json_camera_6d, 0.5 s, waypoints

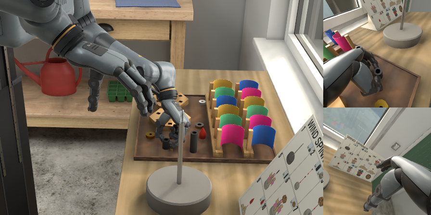R -78 -6 938, 19 90 40, 94 -4 -35, 96, tips 17 -13 122, 29 106 123, 6 107 125, -18 107 121. L 17 112 1489, -31 94 14, -82 -34 45, 7, tips 17 -29 108, 25 -61 109, 6 -44 70, -13 -40 62. Base. Camera 812, 2 -88 -47
{"right": {"position": [-0.078, -0.006, 0.938], "rotation": [0.299, -0.438, 0.848, 0.935, -0.042, -0.351], "gripper": 0.096, "thumb": [0.017, -0.013, 0.122], "index": [0.029, 0.106, 0.123], "middle": [0.006, 0.107, 0.125], "ring": [-0.018, 0.107, 0.121]}, "left": {"position": [0.017, 0.112, 1.489], "rotation": [-0.475, -0.024, -0.880, -0.824, -0.340, 0.454], "gripper": 0.007, "thumb": [0.017, -0.029, 0.108], "index": [0.025, -0.061, 0.109], "middle": [0.006, -0.044, 0.070], "ring": [-0.013, -0.040, 0.062]}, "base": [0.000, 0.000, 0.000]}

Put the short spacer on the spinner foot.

{"right": {"position": [-0.078, -0.006, 0.938], "rotation": [0.299, -0.438, 0.848, 0.935, -0.042, -0.351], "gripper": 0.096, "thumb": [0.017, -0.013, 0.122], "index": [0.029, 0.106, 0.124], "middle": [0.006, 0.107, 0.125], "ring": [-0.018, 0.107, 0.121]}, "left": {"position": [0.017, 0.106, 1.486], "rotation": [-0.475, -0.024, -0.880, -0.823, -0.340, 0.454], "gripper": 0.000, "thumb": [0.018, -0.032, 0.106], "index": [0.025, -0.057, 0.108], "middle": [0.006, -0.044, 0.066], "ring": [-0.013, -0.041, 0.059]}, "base": [0.000, 0.000, 0.000]}
